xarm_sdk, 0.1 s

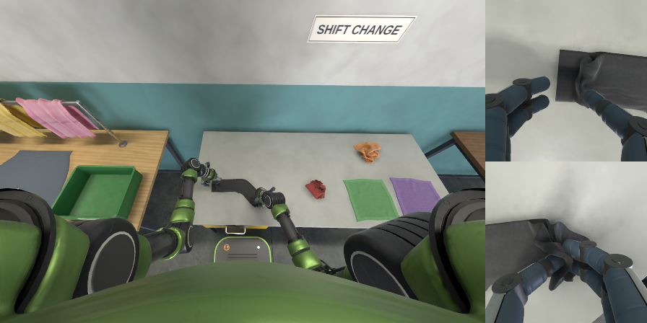R 373 -106 833, 0 0 -100, -79 -61 0, 0, tips 0 -8 145, 12 5 147, -12 4 147. L 484 188 858, 0 0 -100, 8 -100 0, 36, tips 0 27 145, 12 -26 146, -12 -26 146. Base. Head 0 60. Camera 99 0 1796, 50 0 -87, 0 -100 0
right.set_servo_cartesian([372.8, -105.6, 833.3, -179.9, 0.0, -52.5])
right.set_gripper_position(0)
right.move_thumb(0.0, -7.8, 144.6)
right.move_index(11.5, 4.9, 146.7)
right.move_middle(-11.5, 4.3, 146.9)
left.set_servo_cartesian([484.3, 188.1, 857.9, -179.9, -0.1, 4.4])
left.set_gripper_position(245)
left.move_thumb(0.0, 27.5, 145.3)
left.move_index(11.5, -25.9, 146.4)
left.move_middle(-11.5, -26.0, 146.3)
base.move(0.0, 0.0, 0.0)
head.move(0.0, 60.0)

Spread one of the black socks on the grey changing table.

right.set_servo_cartesian([381.1, -99.0, 854.4, -180.0, 0.0, -52.5])
right.move_thumb(0.0, 23.8, 123.4)
right.move_index(11.5, -20.5, 131.3)
right.move_middle(-11.5, -23.1, 130.5)
left.set_servo_cartesian([484.2, 188.1, 857.9, -179.9, -0.1, 4.4])
left.set_gripper_position(243)
left.move_thumb(0.0, 27.6, 144.9)
left.move_index(11.5, -26.6, 146.3)
left.move_middle(-11.5, -26.3, 146.2)
